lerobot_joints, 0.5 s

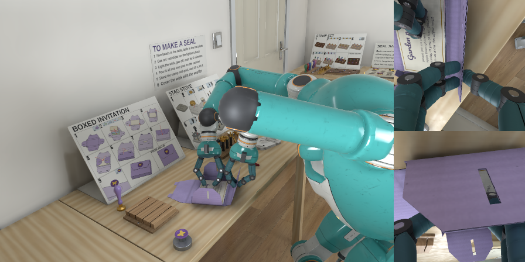R joints 100 81 -84 122 96 -46 -103, 451 -139 26, 7 46 -89, -95 29 8, 24, tips 0 -21 146, 12 20 146, -12 20 147. L joints 135 32 -96 121 83 -68 103, 367 -56 64, 23 -7 -97, -93 27 -24, 0, tips 0 10 142, 12 -6 144, -12 -6 144. Torso joints 367. Base. Camera 503 808 607, -2 -93 -37, -100 5 -7
{"right_j1.pos": 100.0, "right_j2.pos": 81.0, "right_j3.pos": -83.7, "right_j4.pos": 121.9, "right_j5.pos": 96.2, "right_j6.pos": -46.3, "right_j7.pos": -102.6, "right_grip.pos": 19, "right_thumb_x.pos": 0.0, "right_thumb_y.pos": -21.0, "right_thumb_z.pos": 145.5, "right_index_x.pos": 11.5, "right_index_y.pos": 20.4, "right_index_z.pos": 146.3, "right_middle_x.pos": -11.5, "right_middle_y.pos": 20.1, "right_middle_z.pos": 146.6, "left_j1.pos": 134.9, "left_j2.pos": 32.3, "left_j3.pos": -96.4, "left_j4.pos": 121.5, "left_j5.pos": 83.4, "left_j6.pos": -68.2, "left_j7.pos": 103.2, "left_grip.pos": 0, "left_thumb_x.pos": 0.0, "left_thumb_y.pos": 10.0, "left_thumb_z.pos": 142.4, "left_index_x.pos": 11.5, "left_index_y.pos": -6.4, "left_index_z.pos": 144.0, "left_middle_x.pos": -11.5, "left_middle_y.pos": -6.0, "left_middle_z.pos": 144.4, "t1.pos": 367.3, "forward.pos": 0.0, "left.pos": 0.0, "turn_left.pos": 0.0}

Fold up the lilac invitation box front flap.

{"right_j1.pos": 99.0, "right_j2.pos": 80.5, "right_j3.pos": -84.7, "right_j4.pos": 121.8, "right_j5.pos": 93.7, "right_j6.pos": -45.3, "right_j7.pos": -102.0, "right_grip.pos": 22, "right_thumb_x.pos": 0.0, "right_thumb_y.pos": -20.8, "right_thumb_z.pos": 146.1, "right_index_x.pos": 11.5, "right_index_y.pos": 27.0, "right_index_z.pos": 150.0, "right_middle_x.pos": -11.5, "right_middle_y.pos": 19.6, "right_middle_z.pos": 146.1, "left_j1.pos": 134.6, "left_j2.pos": 32.3, "left_j3.pos": -96.0, "left_j4.pos": 119.5, "left_j5.pos": 85.4, "left_j6.pos": -68.2, "left_j7.pos": 100.6, "left_grip.pos": 4, "left_thumb_x.pos": 0.0, "left_thumb_y.pos": 16.2, "left_thumb_z.pos": 145.7, "left_index_x.pos": 11.5, "left_index_y.pos": -6.9, "left_index_z.pos": 146.8, "left_middle_x.pos": -11.5, "left_middle_y.pos": -5.3, "left_middle_z.pos": 146.3, "t1.pos": 366.7, "forward.pos": 0.0, "left.pos": -0.1, "turn_left.pos": 0.0}
